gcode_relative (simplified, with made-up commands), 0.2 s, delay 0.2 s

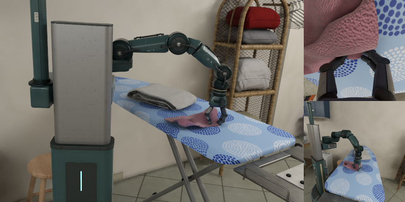R 104 -551 916, 0 3 -100, 20 -98 -3, 29, tips 0 -22 122, 10 22 123, -10 21 123. Camera -1167 -163 1385, 95 -8 -29, -6 -100 6

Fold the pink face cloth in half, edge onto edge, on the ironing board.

G91 G1 X-0.1 Y1.1 Z-0.7 A0.0 B0.0 C0.0 S7.0
M100 (thumb) 0.0 2.2 0.1
M100 (index) 0.0 -2.7 0.2
M100 (middle) 0.0 -1.4 0.4
